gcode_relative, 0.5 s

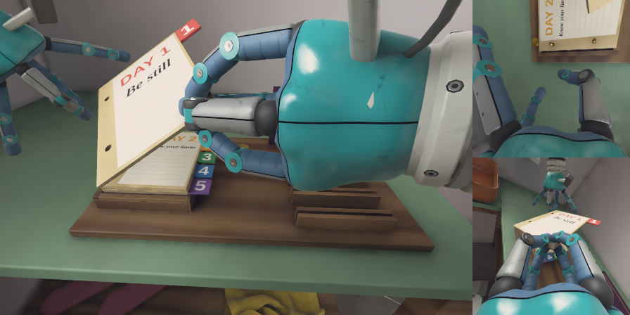R 316 75 171, 37 91 -18, 89 -40 -21, 1, tips 0 -7 122, 7 0 122, 0 8 122, -8 0 122. L 425 301 112, 40 -30 -86, -64 -77 -3, 31, tips 0 23 123, 96 0 108, 0 -22 123, -96 0 108. Base. Head 12 34. Camera 164 18 232, 82 17 -55, 20 -98 0

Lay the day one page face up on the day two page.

T1 G91 G1 X28.8 Y39.7 Z-48.8 A8.1 B13.8 C-12.7 S0.0
T2 G91 G1 X0.0 Y0.0 Z0.0 A0.0 B0.0 C0.0 S31.8
